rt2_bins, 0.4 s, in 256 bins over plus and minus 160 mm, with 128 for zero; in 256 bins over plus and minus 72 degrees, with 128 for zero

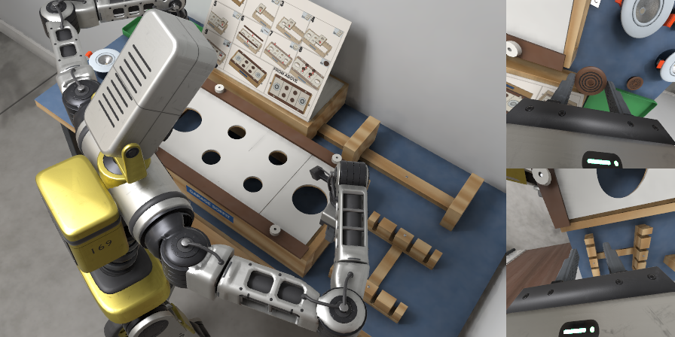R 414 -253 1032, 0 0 -100, 93 37 0, 45. L 394 457 1010, 2 2 -100, -45 89 1, 56. Base. Camera -150 -693 2208, 34 47 -81, 84 -55 3

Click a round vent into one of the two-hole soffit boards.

0 128 128 128 128 128 128 150 133 56 138 130 125 137 157 128 128 128
